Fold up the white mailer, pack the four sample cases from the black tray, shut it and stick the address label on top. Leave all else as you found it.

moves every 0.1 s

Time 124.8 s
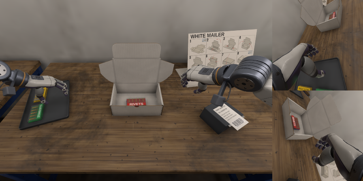C545 R557595349510593534427483567036t515521624i521572625m504572625r487573622l473574609e632577268 L404614350503600502420504440071t515496624i521410625m504411626r487410622l472408608e363558259 E500545

L435512486500521500500
L435513486500520500500e500500502
L445518488500517501500e503503507
L463525492500512501500e503506512
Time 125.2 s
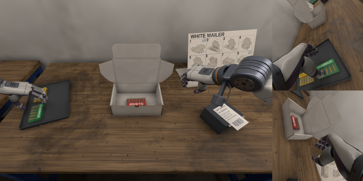C545 R557595349510593534427483567036t515521624i521572625m504572625r487573622l473574609e632578268 L380621345504600502408505462071t515496624i521410625m504411626r487410622l472408608e363560258 E500545

L482526495499507501500
L493514499
hold
hold
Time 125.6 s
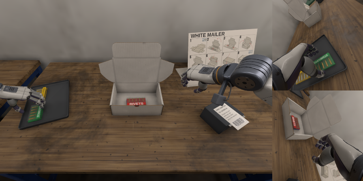C545 R557594349510593534427483567036t515521624i521572625m504572625r487573622l473574609e632577268 L377625344504600501406504466071t515496624i521410625m504411626r487410622l472408608e364560261 E500545

hold
hold
L501511500500504500500t500495500i500507500m500505499r500504500l500505501
L502521499500507500500
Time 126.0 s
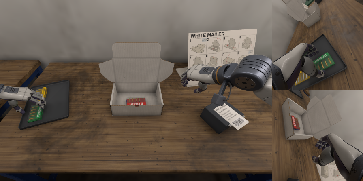C545 R557594349510593534427483567036t515521624i521572625m504572625r487573622l473574609e632577269 L377628344503600501405504469066t515494624i521414625m504413625r487412622l472411609e364561262 E500545

L502522499500506500500t500495500i500507500m500505500r500504500l500505500
L500516500t500495500i500506500m500505500r500504500l500504500
L500508500t500495500i500506500m500505500r500504500l500504500
Li500505500m500505500r500505500l500505500
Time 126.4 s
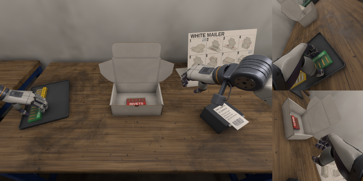C545 R557594349510593534427483567036t515521624i521572625m504572625r487573622l473574609e632577269 L377632344503600501404503472057t515491624i521420625m504418625r487416622l472416609e365563264 E500545

Lt500495500i500505500m500505500r500505500l500505500
Lt501500500i500499500m500505500r500505500l500504500
Lm500505500r500505500l500505500
Lt500498500i500501500m500499500r500507500
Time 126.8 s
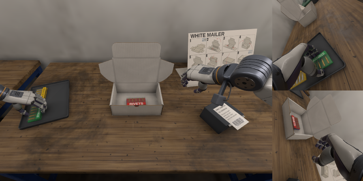C545 R557594349510593534427483567036t515521624i521572625m504572625r487573622l473574609e632577269 L378632344503600501404503472055t515492624i521421625m504423625r487423622l472423609e365563264 E500545

Lt500490500i500505500m500501500l500503500
L499503500t501483499i499508499m500502499
L499499500t501480498i499509499m500504499r500504499
L500493500
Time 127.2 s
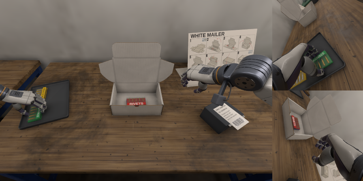C545 R557594349510593534427483567036t515521624i521572625m504572625r487573622l473574609e632577268 L378632344503600501404503472052t516489624i521423625m504423625r487425622l472425609e366563264 E500545

L500481500t500480498i500510499m500505499l500502500
L500472500t500481498
L501477500r501504499
hold
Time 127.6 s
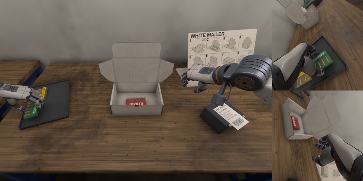C545 R557594349510593534427483567036t515521624i521572625m504572625r487573622l473574609e632577269 L378624344503600501404503472051t516489624i521423625m504424625r487425622l472427609e365561263 E500545

hold
hold
L507480502500497500500
L518463504500493500500
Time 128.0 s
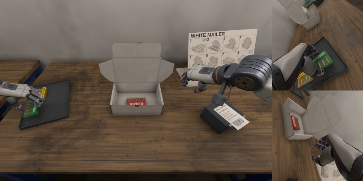C545 R557594349510593534427483567036t515521624i521572625m504572625r487573622l473574609e633577268 L380619344503600501405504470051t516489624i521423625m504424625r487425622l472427609e365560261 E500545

L535465507500486500500
L549482510500480500500t499481498r500503499e496492489
L557491513500477500500e498494493
L559493514500476499500e500496500
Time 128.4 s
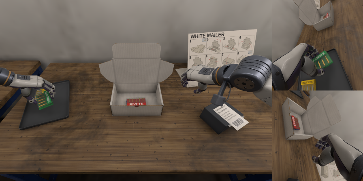C545 R557595349510593534427483567036t515521624i521572625m504572625r487573622l473574609e632577268 L399612349502600501417503445051t515489624i521423625m504424625r487425621l472427609e363558258 E500545

L559493513500476499500e502498507
L559493512501476500500e504496514
L558493513501477500500
L559493513501477499500
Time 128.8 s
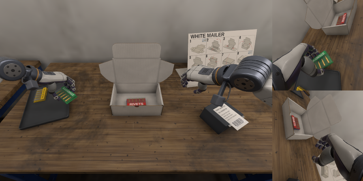C545 R557595349510593534427483567036t515521624i521572625m504572625r487573622l473574609e632577268 L423609354502600503439503421051t515489624i521423625m504424625r487425621l472427609e365556263 E500545

L559493513500476499500
L561493512500476500500
L563494511500478500500
L566495509500480500500e534497552
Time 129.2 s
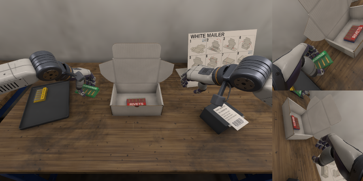C545 R557595349510593534427483567036t515521624i521572625m504572625r487573622l473574609e632577268 L445607359501600503463503407051t515489624i521423625m504424625r487425621l472427609e373556280 E500545

L566498506500483500500e541496551
L567499503501486500500
L566500501501488500500
L566500501500488499500
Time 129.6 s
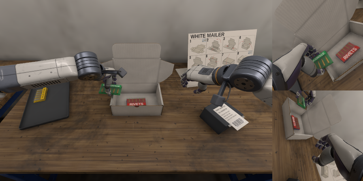C545 R557595349510593534427483567036t515521624i521572625m504572625r487573622l473574609e632577268 L475606360500600504486504401051t515489624i521423625m504424625r487425621l472427609e391555300 E500545

L565501501500489500500t498481498r500502500e559499539
L563503501500489500500
L552513501500491500500
L538527500500493500500
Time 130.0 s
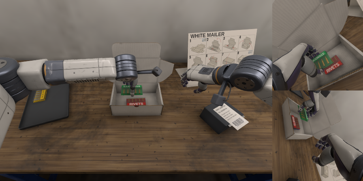C545 R557595349510593534427483567036t515521624i521572625m504572625r487573622l473574609e632577268 L498609361500600503500503400051t514489624i521423625m504424625r487424622l472427609e414556314 E500545

L519541500
L507546500e510522501
L500536500t501481498r501503499
L499520500
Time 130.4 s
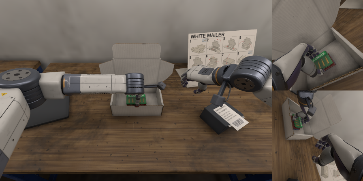C545 R557595349510593534427483567036t515521624i521572625m504572625r487573622l473574609e632577268 L502625361500600503502503400051t514489624i521423625m504424625r487424622l472427609e422565315 E500545

L500509499
L499504500
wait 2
L500501500
hold
Lt502481498
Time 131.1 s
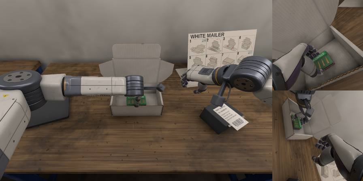C545 R557595349510593534427483567036t515521624i521572625m504572625r487573622l473574609e632577268 L502627361500600503502503400051t514489624i521423625m504424625r488424621l472427609e421567315 E500545

Lt501490500i500505500m500502500r500501500
Lt499500500i500501500m500501500r500501500
Lt500502500i500498500m500498500r500498500l500498500
Lt500504500i500496500m500496500r500496500l500495500
Lt500509500i500487500m500487500r500489500l500486500
Lt501508500r500488500l501487500
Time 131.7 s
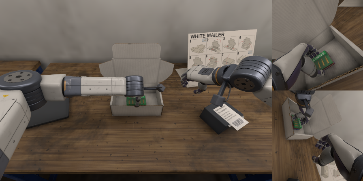C545 R557595349510593534427483567036t515521624i521572625m504572625r487573622l473574609e632577268 L502627361500600503502503400067t514496625i521414626m504415625r487417622l472417610e421567315 E500545

Lt501502500i500493500m500492500l501491500
hold
L500499500l500497499
hold
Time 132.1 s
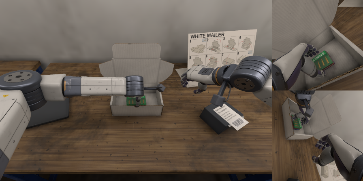C545 R557595349510593534427483567036t515521624i521572625m504572625r487573622l473574609e632577268 L502627361500600504502504400071t515497624i521411626m504410625r487410622l473411609e422567315 E500545

L500486500t500499500
L500463500
L491449500500496500500e491473500
L476452499500490500500e484473497
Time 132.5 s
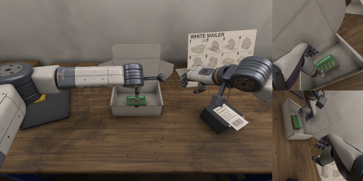C545 R557596349509593534427483567036t515521624i521572625m504572625r487573622l473574609e632578268 L499613361500600504506504400071t515496624i521411626m504410625r487410622l473411609e420561315 E500545

L457468499500483500500e474482492
L441485500500477500500e467491488
L431496500499473500500e463496484
L428501499499472500500e462500481
